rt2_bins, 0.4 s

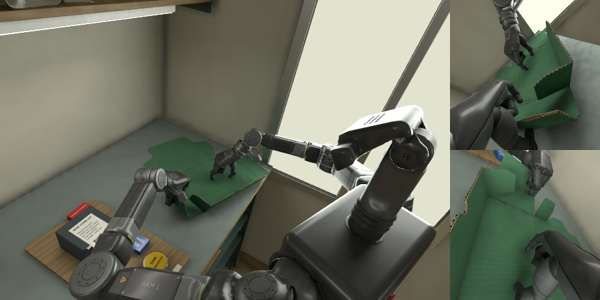R 559 -145 863, 2 2 -100, 35 94 3, 41, tips 12 9 119, 15 86 122, 7 44 74, -10 41 66, -22 39 60. L 534 75 889, 11 -12 -99, -36 92 -15, 31, tips 16 -14 108, 16 -77 107, 6 -44 74, -10 -40 66, -21 -40 60. Base. Camera -60 448 1621, 59 -56 -58, -60 -79 14

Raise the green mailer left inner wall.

0 127 128 129 128 128 128 137 126 128 128 128 129 127 128 128 128 128 128 128 128 128 128 130 88 147 128 128 128 193 128 127 127 128 128 128 128 128 128 128 128 128 128 129 128 128 128 128
